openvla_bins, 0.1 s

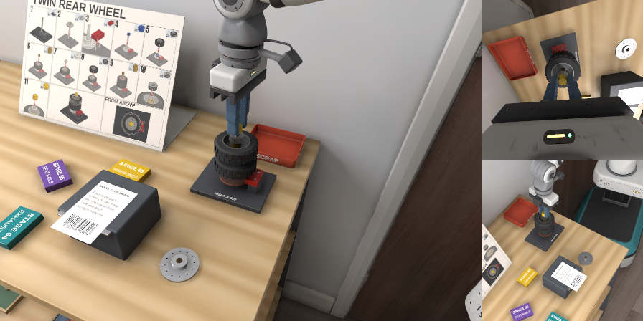R -7 -66 613, -5 77 64, -49 54 -68, 19. Camera 492, 4 -77 -63

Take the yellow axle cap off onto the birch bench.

128 128 128 128 128 128 1
